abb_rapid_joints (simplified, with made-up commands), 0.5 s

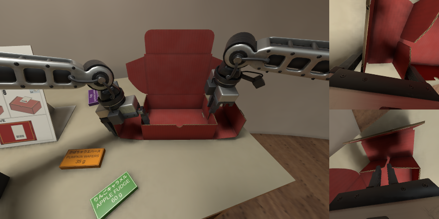R joints 100 58 -96 114 -94 84 -25, 439 -237 76, 20 -2 -98, -97 14 -20, 18. L joints 106 27 -114 101 -72 61 -123, 424 49 29, -3 -22 -98, -15 -96 22, 110. Torso joints 278. Base. Head -10 42. Camera 120 -13 379, 74 -13 -67, -17 -99 0
T_ROB_R: MoveAbsJ [99.9,57.6,-96.4,114.3,-94.3,84.4,-24.9], v10, fine, tool0;
T_ROB_R: g_MoveTo 17.7;
T_ROB_L: MoveAbsJ [105.6,27.4,-113.5,100.9,-71.6,61.0,-122.7], v10, fine, tool0;
T_ROB_L: g_MoveTo 109.9;
Set_torso [278.2];
Set_base [0.0,0.0,0.0];
Set_head [-9.7,41.9];

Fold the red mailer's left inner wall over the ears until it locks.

T_ROB_R: MoveAbsJ [98.6,57.2,-97.3,113.2,-94.9,83.4,-25.4], v20, fine, tool0;
T_ROB_R: g_MoveTo 19.4;
T_ROB_L: MoveAbsJ [105.3,26.3,-112.1,99.3,-70.4,61.5,-123.5], v20, fine, tool0;
Set_base [0.1,0.0,0.0];
